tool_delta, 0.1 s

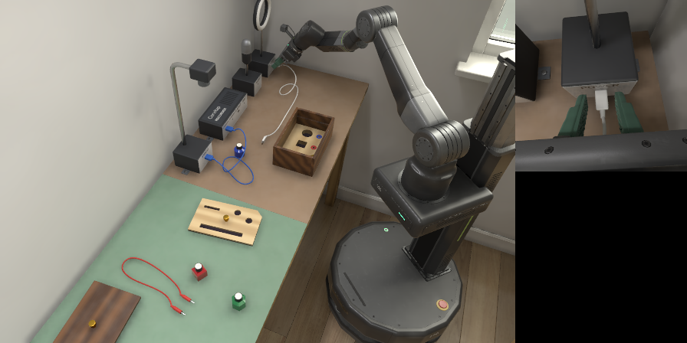R 83 1078 1616, -57 78 25, 40 0 92, 34. Base. Camera 1133, 0 74 68, 100 0 0

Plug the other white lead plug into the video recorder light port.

R499490476502500497500 B500500500
